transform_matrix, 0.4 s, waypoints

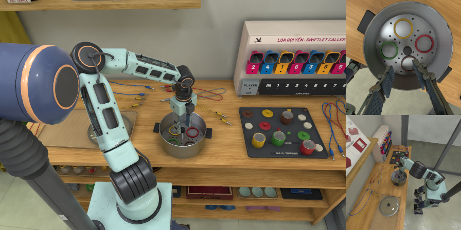R 409 -144 152, 2 1 -100, 67 -75 1, 45. Base. Camera -320 -145 1006, 68 4 -73, 3 -100 -3
matrix: 0.745 0.666 0.022 0.409 0.666 -0.746 0.005 -0.144 0.019 0.011 -1.000 0.152; gripper: 0.045
base: 0.000 0.000 0.000

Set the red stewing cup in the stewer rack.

matrix: 0.903 0.429 0.018 0.388 0.429 -0.903 -0.003 -0.144 0.015 0.011 -1.000 0.149
